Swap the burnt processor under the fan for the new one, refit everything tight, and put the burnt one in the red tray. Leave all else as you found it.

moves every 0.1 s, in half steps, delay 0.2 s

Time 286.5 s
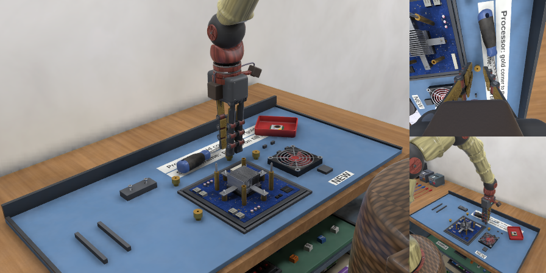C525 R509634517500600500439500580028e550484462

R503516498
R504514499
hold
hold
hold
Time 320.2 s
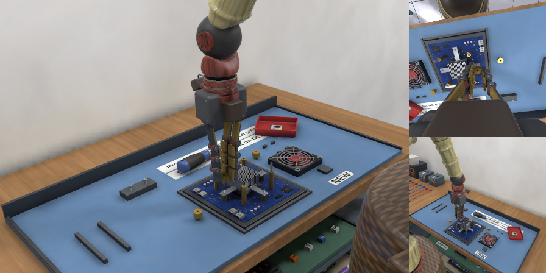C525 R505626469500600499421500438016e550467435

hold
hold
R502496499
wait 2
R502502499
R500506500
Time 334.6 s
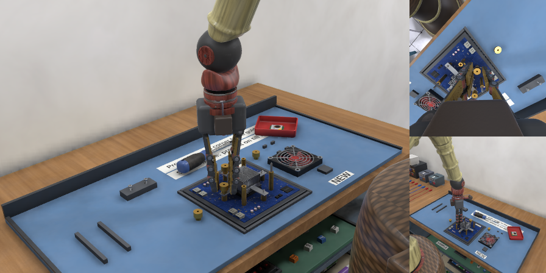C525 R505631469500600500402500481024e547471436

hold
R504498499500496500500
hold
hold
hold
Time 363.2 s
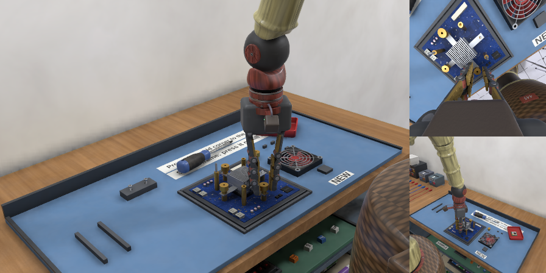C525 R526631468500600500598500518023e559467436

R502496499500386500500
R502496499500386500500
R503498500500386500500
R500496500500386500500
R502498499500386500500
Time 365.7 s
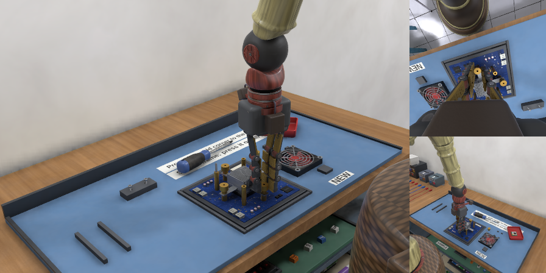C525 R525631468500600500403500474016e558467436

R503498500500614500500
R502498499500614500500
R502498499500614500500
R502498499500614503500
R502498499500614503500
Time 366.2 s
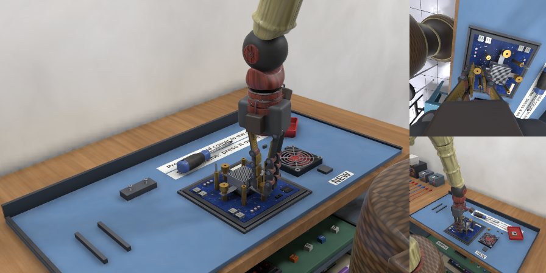C525 R526631468500600500422500563016e558467436

R502498499498614501500
R502498499500614500500
R500498500500614500500
R500498500498614501500
R501498502500614503500
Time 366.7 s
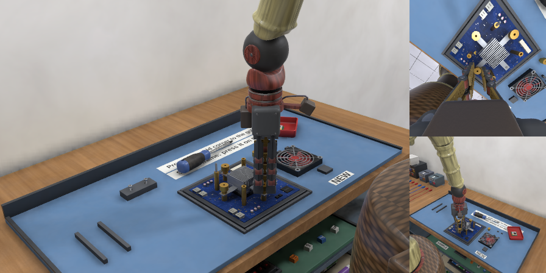C525 R526631468501600500515500599016e558467436

R501498502500614503500
R501498502501616502500
R501498502501616502500
R501498502501614502500
R501498502501614502500
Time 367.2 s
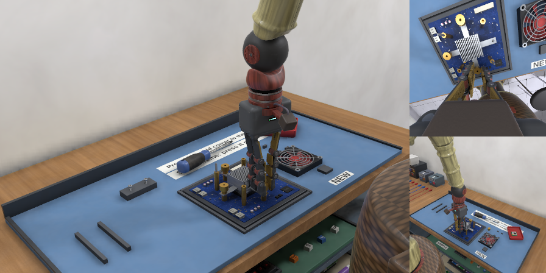C525 R526631468501600500593500536016e558467436

R501496502501614502500
R501498502501614502500
R501498502501614502500
R501498502501614502500
R501496502501614502500
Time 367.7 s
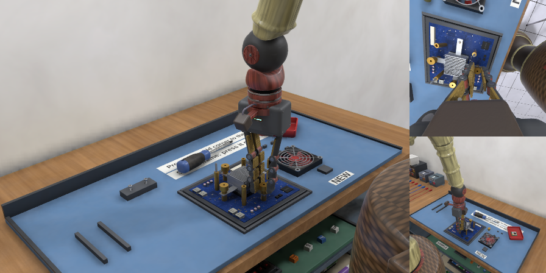C525 R526631468501600500578499438016e558467436

R503498500501616502500
R504498502501616502510
R504498502501614502507
R503498500500606500500
R503496500500568500500
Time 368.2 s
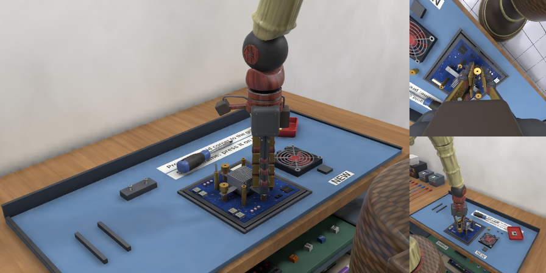C525 R525631468500600500485500401016e558467436

hold
R503498500501504502500
hold
hold
hold
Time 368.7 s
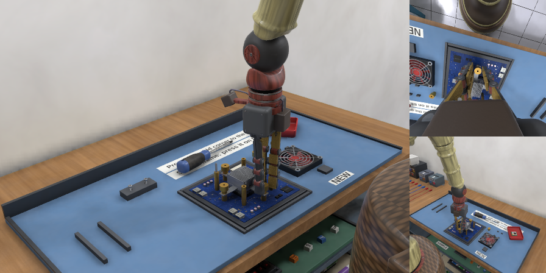C525 R525631468500600500447500415023e558467436

R503496498500454500500
R503496498502406499500
R503496498502386499500
R503498498500386500500
R504498499500386500500
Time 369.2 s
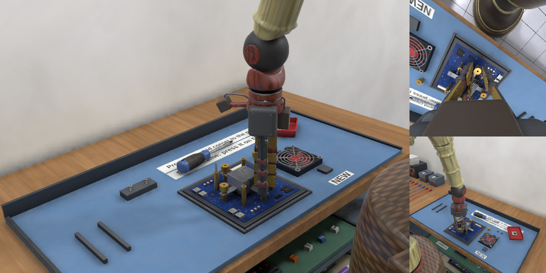C525 R525631468500600500488500401023e559467436

R506498501500386500500
R503496500500386500500
R503496500500386500500
R503496500502386499500
R503498500502386499500
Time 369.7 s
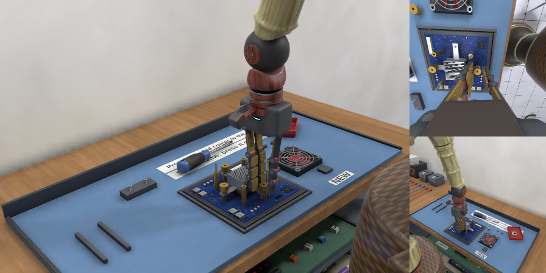C525 R526631468500600500579500439023e559467436

R502498499500386500500
R503498500500386500500
R503496500500386500500
R503496500500386500500
R502496499500386500500
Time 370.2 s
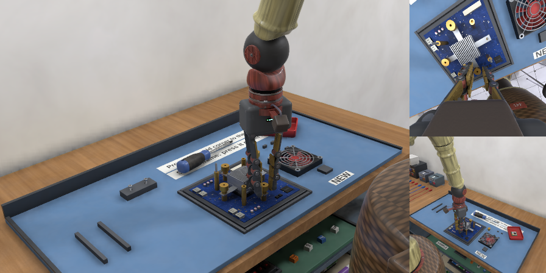C525 R526631468500600500592500538023e559467436

R502498499502386499485
R500498500503386500500
R500496500501394502500
R503496500500432500500
R503496500500474500500
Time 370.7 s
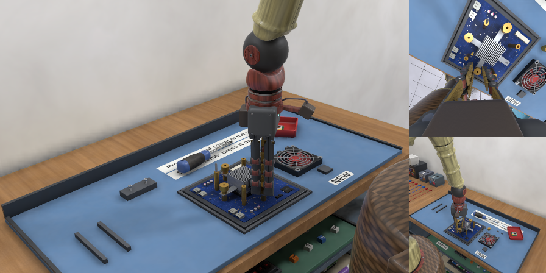C525 R525631468500600500514500599023e558467436

hold
hold
hold
hold
R503496500500546500500
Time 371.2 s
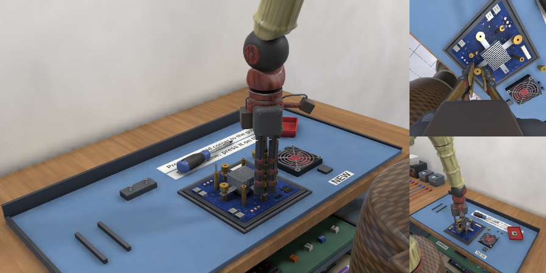C525 R526631468500600500494500600017e559467436

R503496500500592500500
R503496500500614500500
R503496500500616500500
R503496500498616501500
R503496500500614503500
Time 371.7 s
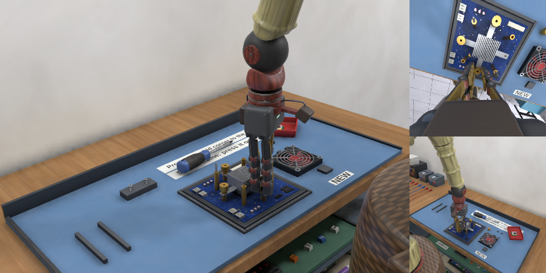C525 R526631468500600500554500584016e558467436

R503496500501614502500
R503496500500614500500
R503496500500616500500
R503496500500616500500
R503496500501616502500
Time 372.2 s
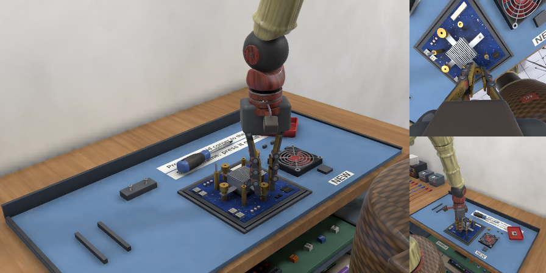C525 R526631468500600500600500496016e558467436

R503496500501616502500
R503496500500616500500
R503496500500608500500
R503496500501570502500
R504498502501530502500
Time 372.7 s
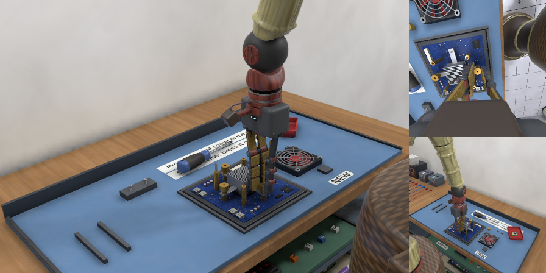C525 R525631468500600500548499412016e558467436

hold
hold
R501498502500530500500
R501498502500556500500
R501498502500544500500
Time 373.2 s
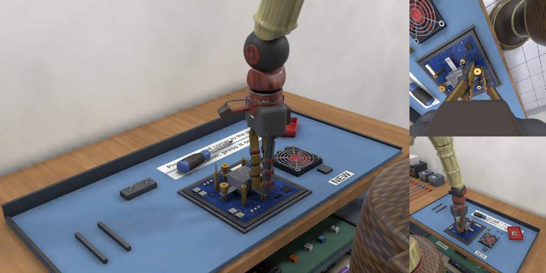C525 R526631468500600500526500404016e559467436

hold
hold
hold
R503496500501500502510
R503496500501500502509
hold
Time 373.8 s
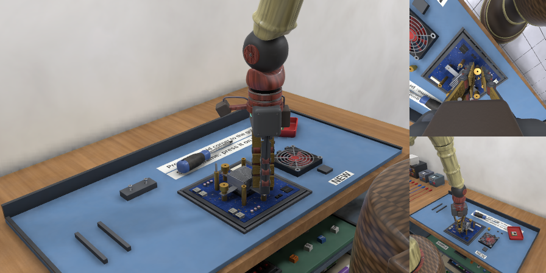C525 R526631468500600499502499400016e559467436

hold
hold
hold
R502498499
hold
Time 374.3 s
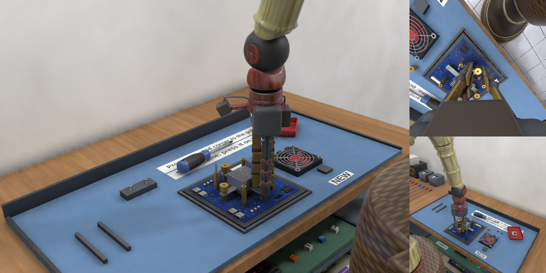C525 R526631468500600500502500400025e559467436

hold
hold
R503486500
R503472500500496500500
R503454500500476500500
R501444502502452499503
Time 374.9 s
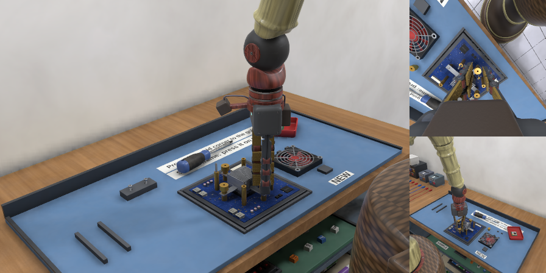C525 R526630468500600500502500400025e559467436

R503452513502442499500
R503470530500440500500
R503486559500428500500
R501496580500416500500
R503498592500406500500
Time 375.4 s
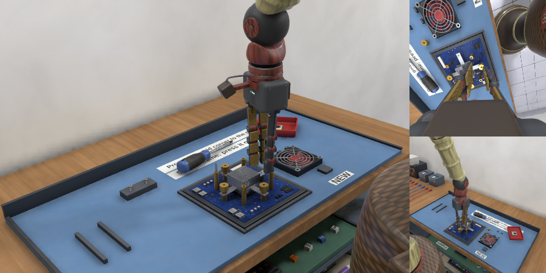C525 R526620475500600500553500415028e564462433

R504496596502400499500
R503494599502396499500
R505496598502396499500
R504496596503400500500
R503500589503404500500
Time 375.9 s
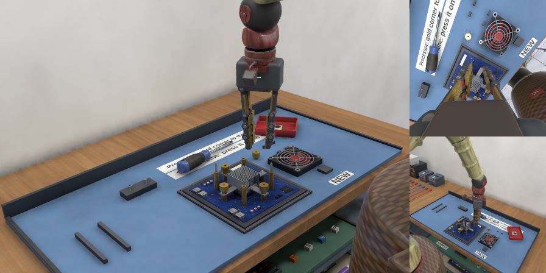C525 R526620498500600499598500480028e563466445

R503506572503414500500
R504520550503422500500
R502540526503424500500
R503556510503426500500
R502554503503438500500
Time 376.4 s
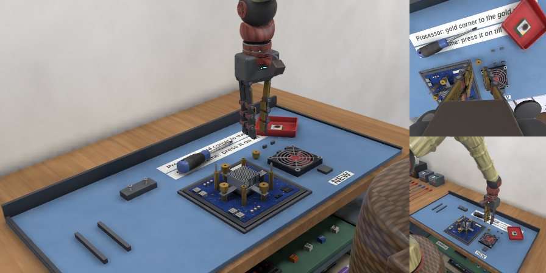C525 R526623517500600499583501556028e562473457

R503538500502454499500
R502518499502476499500
hold
R502496499501500502500
hold
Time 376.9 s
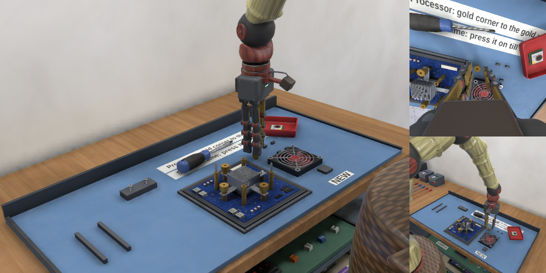C525 R526634518501600500552500585028e559481463

hold
R503506498
R503514498
R503518498
R502514499
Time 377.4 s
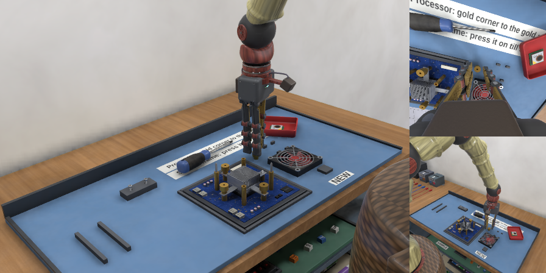C525 R526635518500600500553500585028e559481463

R502506499
hold
R504496499500500500480
R504498499
hold
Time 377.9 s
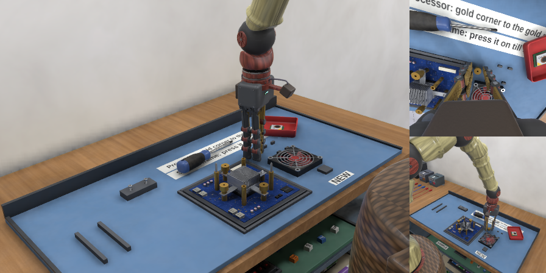C525 R526638518500600500553500585028e558483464

hold
R502496499
hold
hold
hold
